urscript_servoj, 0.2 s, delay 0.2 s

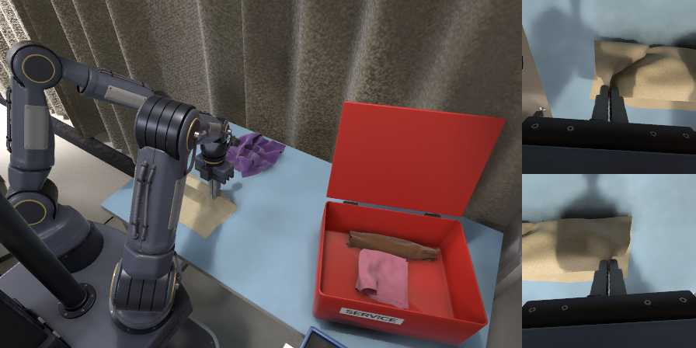R joints -34 35 -19 102 -7 58 25, 414 -93 97, -13 0 -99, -3 -100 0, 2. L joints -28 34 -13 101 -11 59 22, 421 103 97, -13 0 -99, -4 -100 0, 2. Torso joints 515. Base. Camera -75 -577 868, 59 38 -72, 54 -84 0
servoj([-0.5905, 0.6055, -0.3278, 1.7807, -0.1259, 1.0164, 0.4291]) # right
rq_move(250) # right
servoj([-0.4892, 0.5964, -0.2282, 1.7627, -0.1953, 1.0341, 0.3918]) # left
rq_move(250) # left
set_torso([0.515])
set_base([0.000, 0.000, 0.0000])

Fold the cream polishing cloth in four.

servoj([-0.6287, 0.5774, -0.3393, 1.8924, -0.1456, 0.9111, 0.4835]) # right
rq_move(255) # right
servoj([-0.5088, 0.5652, -0.2353, 1.8688, -0.2223, 0.9330, 0.4141]) # left
rq_move(255) # left
set_base([0.000, 0.000, 0.0002])
